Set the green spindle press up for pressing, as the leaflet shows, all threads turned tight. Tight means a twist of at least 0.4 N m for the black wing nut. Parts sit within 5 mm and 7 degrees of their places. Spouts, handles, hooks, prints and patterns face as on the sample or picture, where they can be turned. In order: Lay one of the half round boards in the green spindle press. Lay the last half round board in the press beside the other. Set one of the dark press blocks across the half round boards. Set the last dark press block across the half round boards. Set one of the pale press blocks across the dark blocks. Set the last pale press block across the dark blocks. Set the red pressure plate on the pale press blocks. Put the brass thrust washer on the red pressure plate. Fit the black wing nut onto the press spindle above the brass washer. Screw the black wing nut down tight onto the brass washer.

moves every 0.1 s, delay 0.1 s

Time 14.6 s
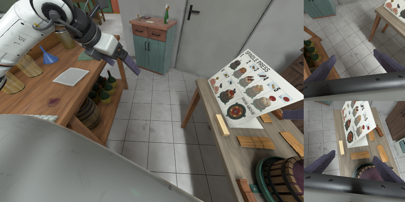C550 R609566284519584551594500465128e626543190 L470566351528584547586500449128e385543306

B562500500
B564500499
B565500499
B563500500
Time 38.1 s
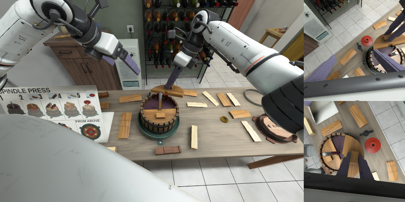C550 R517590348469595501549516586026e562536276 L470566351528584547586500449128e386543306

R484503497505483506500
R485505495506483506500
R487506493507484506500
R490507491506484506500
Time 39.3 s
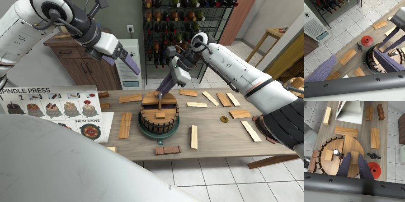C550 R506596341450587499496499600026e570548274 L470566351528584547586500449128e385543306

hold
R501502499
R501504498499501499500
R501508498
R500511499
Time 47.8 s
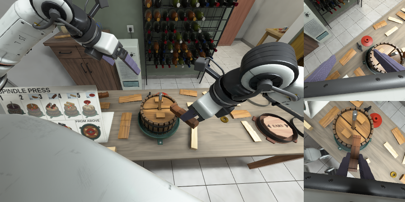C550 R531589306483595527582498558027e605551252 L470565351528584547586500449128e386543306

R496503527504518501500
R492505525504518501500
R487506521504518501500
R484507518504518502500
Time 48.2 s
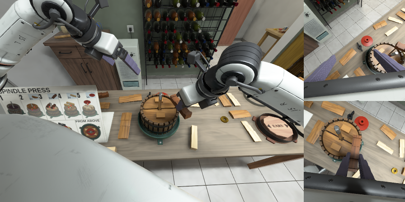C550 R529591318490593536594497533027e599551258 L470565351528584547586500449128e386543306

R480509515505517502500
R478510512505515503500
R481508509504512502500
R487506506503508502500
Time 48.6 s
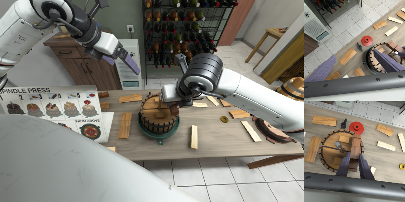C550 R520595324497590543600499509027e589554264 L470566351528584547586500449128e386543306

R494503503502504501500
R498501500
hold
hold
R501501500
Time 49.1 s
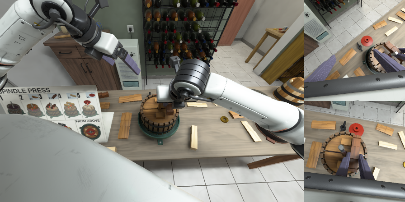C550 R517596325499589546600500503027e585555266 L470565351528584547586500449128e386543306

R501504500
R500508500
R500510500
R500512500
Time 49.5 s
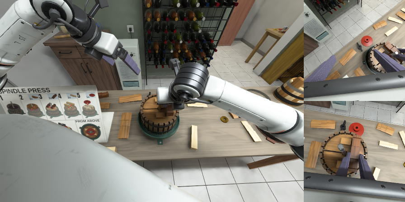C550 R517599326499589546600500504027e585556266 L470566351528584547586500449128e386543306

R500513499
R499511500
R497508500
hold
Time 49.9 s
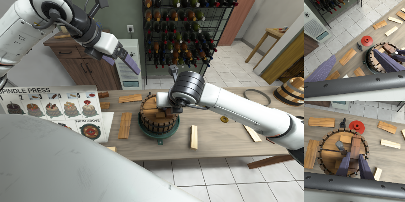C550 R517604326499589545600500503027e585558265 L470566351528584547586500449128e385543306

hold
hold
R500501500500500500510
R500501500500500500508
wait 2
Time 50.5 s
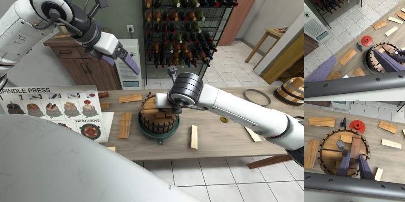C550 R517604325499589545600500503035e585559265 L470565351528584547586500449128e386543306

hold
hold
R500495499 L496500502500501501500
R500488497 L488500505499503502500
R501479494 L476501509498506504500
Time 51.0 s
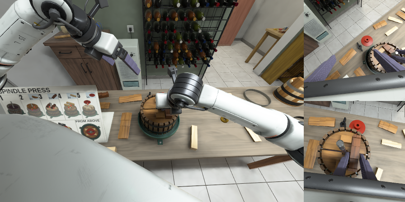C550 R517604325499589545600500503035e585559265 L469566352528584547586500448128e385543306

R503472490500501500500 L464502513497509505500
R513470486500503500500 L457504516496510506500
R528475481501506500500 L453506517496511507500
R538480478501508500500e531484484 L453510517496513508460
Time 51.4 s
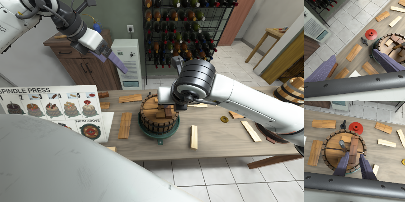C550 R519593321499589546600500501035e588554265 L455567357527588539579504438128e378538297

R542482476501508499500e536474480 L454514517496514508460
R542482476502508499500e536468476 L455519517496513507460
R541483476501509500500e535472472 L456524515495513507460
R542483476501509500500e530481470 L459528514495514506460
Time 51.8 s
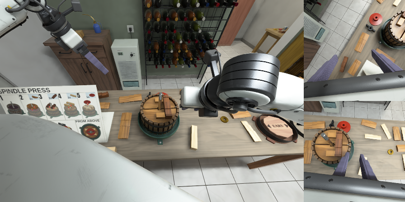C550 R537584311505587549599500490035e602544256 L435573365524593528564507423104e374535291

R542482477502509499500e528485468 L461532514496514506460
R540483478502508499500e527481465 L463534514496513506460
R538484479501507499500e524482463 L465536513496513505460
R532487482501506500500e518490467 L466536512496513505478
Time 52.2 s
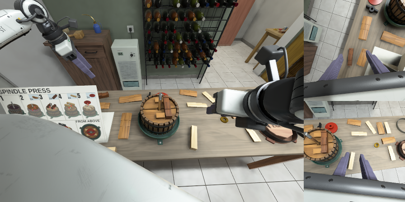C550 R555577300512585550597500477035e615537241 L417587371521596516546505411066e375537292

R522491487501505500500e511494477 L468534511496512504500
R513494493e506497487 L474528509496510503500
L481521507497507503500
L489512505499504502500
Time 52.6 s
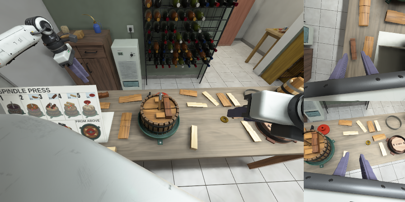C550 R565572294515585551596500471035e621533230 L403601376519598506529500404044e379543298

R500501500500501500500 L496504502500502501500
hold
hold
hold
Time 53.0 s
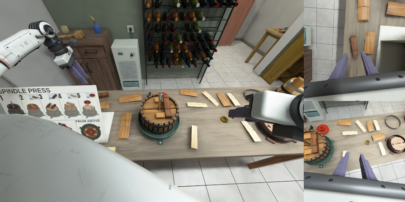C550 R565572294516585551595500470035e621533230 L401604377517598504525500403044e381545300

hold
Le498492499
hold
Le498491499
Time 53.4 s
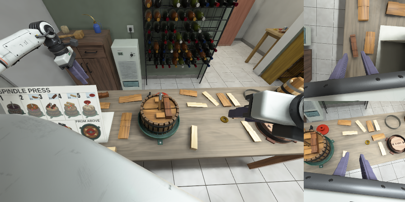C550 R565572294516585551595500470035e621533230 L400604377517598504526500403044e380543300

hold
R500500500 Le498492500
hold
Re500500499 Le499492499
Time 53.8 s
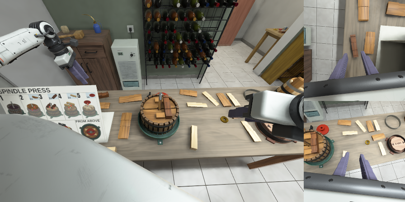C550 R565572294516585551595500470035e621533230 L401604377517598504526500403044e380540300

hold
hold
hold
hold
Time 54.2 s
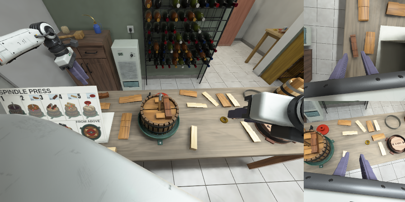C550 R565573294516585551595500470035e621534230 L401605377517598504526500403044e380539300

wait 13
L500508500
L500518500
L500530500
L500538500
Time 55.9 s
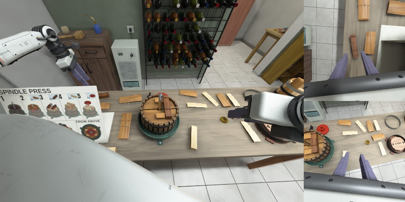C550 R565573294516585551595500470035e621534230 L401609377517598504525500403044e380539300

L500540500
L501537501
L502528501
L501519500
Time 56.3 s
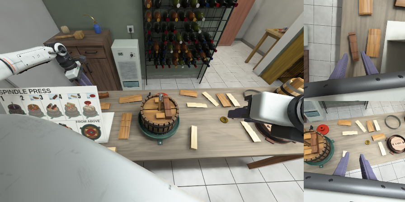C550 R565573294516585551595500470035e621534230 L401625377517598504526499403044e382543302

L500510500
hold
hold
hold
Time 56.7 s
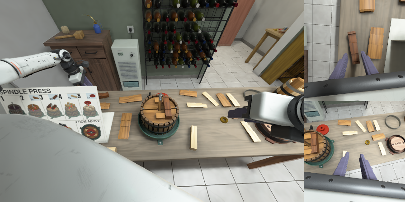C550 R565573294516585551595500470035e621534230 L401631377517598504526500403044e382545302

L501505500
L502510500
L503513500
L502513500
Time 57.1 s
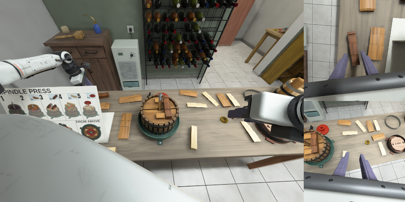C550 R565573294516585551595500470035e621534230 L402634377517598504526500403044e383545303

L501512500
L501510500
L501506501
hold
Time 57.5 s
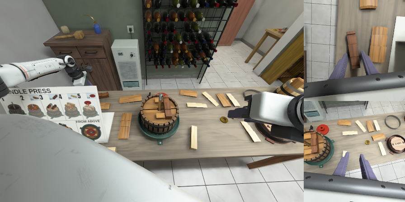C550 R565573294516585551595500470035e621534230 L402638377517598504526500403044e384547304

hold
L500500500501499500460
L500500500500499500460
L499500499500500500460
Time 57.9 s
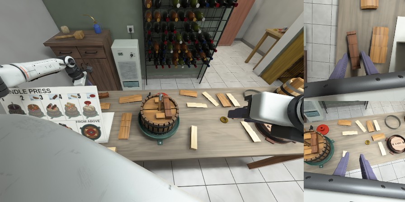C550 R565573294516585551595500470035e621534230 L402639378517598505526500404044e384547304

L500500500500500500466
hold
hold
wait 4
L500490500
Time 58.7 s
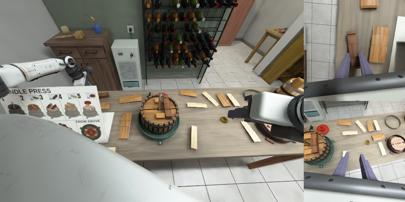C550 R565573294516585551595500470035e621534230 L402639378517598505526500404028e384548304

L500479500
L500466500
L503457500500499500500
L511453501500496500500
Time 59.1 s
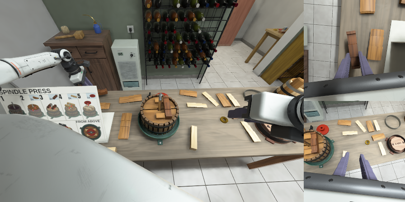C550 R565573294516585551595500470035e621534230 L403628378517598505527500404028e382545302

L521454502499491501500
L529458503498487501500
L535462503499485501500
L539466500499484501500
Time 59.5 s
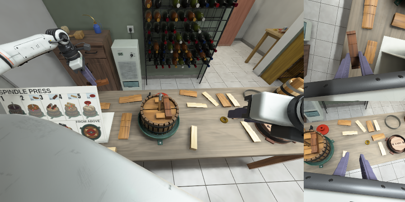C550 R565573294516585551595500470035e621534230 L412608378515599506541500409028e381541301

L541469496499483501500
L542474490500482500500e506495508
L543481483500481500500e503494504
L543488476500482500500
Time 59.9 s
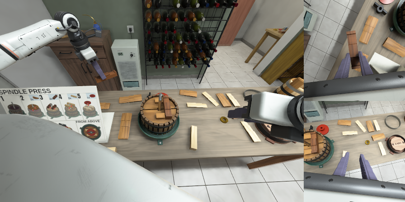C550 R565573294516585551595500470035e621534230 L431595375511599510564501423028e384539305

L542494470499482500500
L541498468499483499500
L540499467500483499500
L540500466500483500500
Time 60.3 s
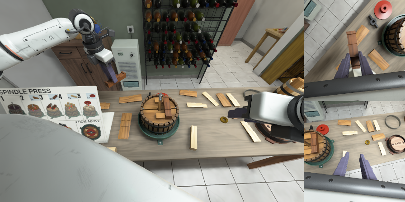C550 R565573294516585551595500470035e621534230 L449593362508599513582501442028e386538307

L540500467500483500500
L540500467500484499500
L539500467500484499500e522498518
L540500467500483499500e527499520
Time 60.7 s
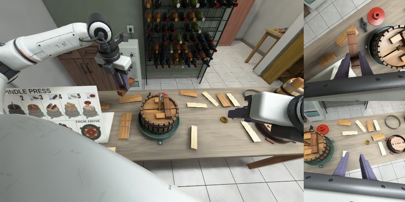C550 R565573294516585551595500470035e621534230 L467593347504599515593501464028e392539312

L540500467501483499500e532502521
L540500466501483499500e539502522
L539501467501484499500
L537503471501486499500
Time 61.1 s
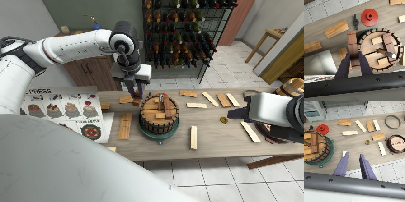C550 R565573294516585551595500470035e621534230 L484593332501598518599501489028e407539322

L534506477501488499500e539498514
L525511486500492499500e528494508
L515512494e516497503
L507508498
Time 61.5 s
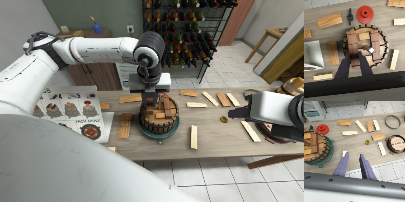C550 R565573294516585551595500470035e621535230 L497597324499598519600501504028e424539328

L502504500
hold
hold
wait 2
L500501500
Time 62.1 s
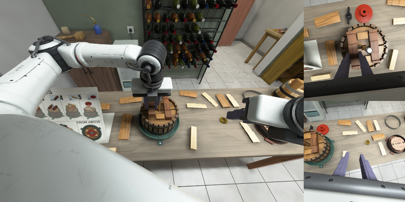C550 R565574294516585551595500470035e621535230 L498600324499598519600500503028e425541328

L501504501499499500500
L501507500
L500509500
L500511500
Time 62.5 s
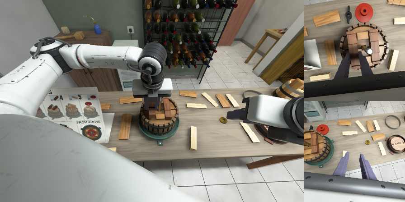C550 R565574294516585551595500470035e621535230 L498602324499598518600500504028e425542328

L500512500
L501511500
L502508500
L502504500
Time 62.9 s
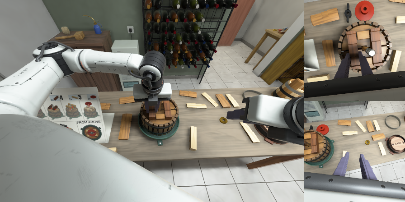C550 R565574294516585551595500470035e621535230 L498607324499598518600500504028e425544327

hold
hold
L500500500500500500510
L500500500500500500507
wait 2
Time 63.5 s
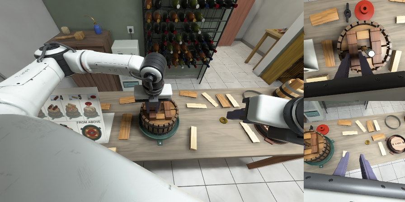C550 R565574294516585551595500470035e621535230 L499607324499598518600500504030e426545328

R500501501 L500499500
R499505508 L500491499
R498512516499499500500 L500482498
R496523523 L497472499500502500500
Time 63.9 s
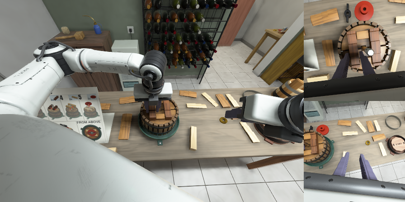C550 R565576297516585551595500470035e621536231 L499605323499598518600500504035e426544328

R493534527499499500509 L491466502501503499500
R489543521499499500500 L477468511503507498500
R486548512499499501500 L465473518505511497500
R484549499499499501500 L459475521506513497500
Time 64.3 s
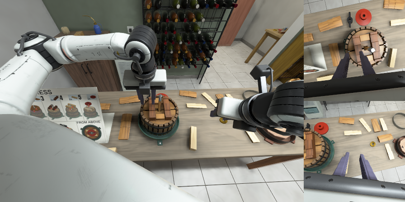C550 R561592306515586549596500471038e617543237 L491591326503598521600498496035e419538326

R483549488499498500500e494524502 L459475522507513497500
R483548481499498500500e495523499 L459475522507512497500
R484547480499499501500 L459475522507512498500
R487545485499499501500 L459475522508513498500
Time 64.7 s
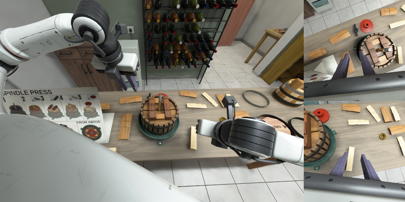C550 R554614301513587547596500473044e614554238 L473580336513595530597494477035e395535314

R491541491 L459476522508513499500
R496532498499500500500 L459475522508512499500
R499523502 L460475522509512499500
R501512502 L461476521509511499500
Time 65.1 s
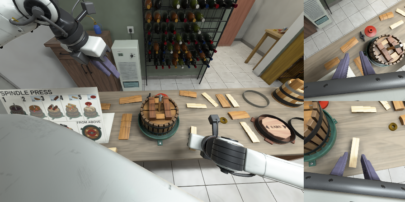C550 R551630298513588546596500474044e611565237 L456569346522590537591495458035e377534296

L464478519508510499500
L472483515506508500500
L481489510504505501500
L491495505503502500500
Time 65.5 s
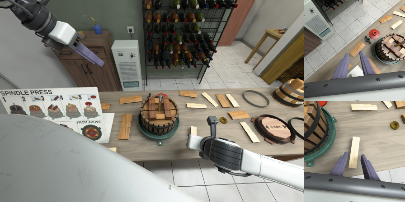C550 R551632298513588546597500474044e611566236 L442560354529585543584499445035e369534282

hold
L500500500
hold
R500501501
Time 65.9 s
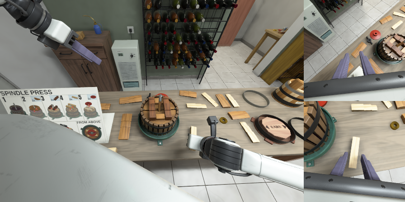C550 R551632298513588546597500474044e611566236 L440559354530584544583500445035e368534280

R500505502
R500510502
R500513503
R500514504e499502501
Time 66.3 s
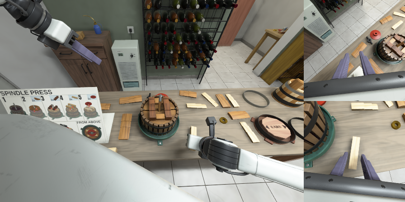C550 R551635299513588546597500474044e611567236 L440559354530584544583500445035e368534280

R501512503
R501509503
R500506501
hold
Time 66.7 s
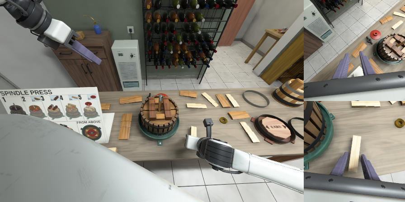C550 R551640301513588546597500474044e610568237 L440559354530584544583500445035e368534280

hold
R500500500500499500460
R501500500500499500460
R501500500500500500460
hold
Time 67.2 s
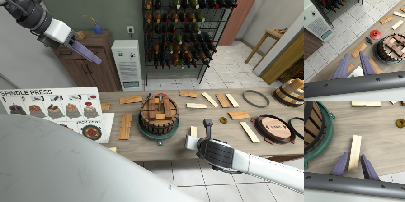C550 R552640300512588546597500475044e610568236 L440559354530584544583500445035e368534280

R500499500500500500472
hold
hold
R500500500
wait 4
R500491500
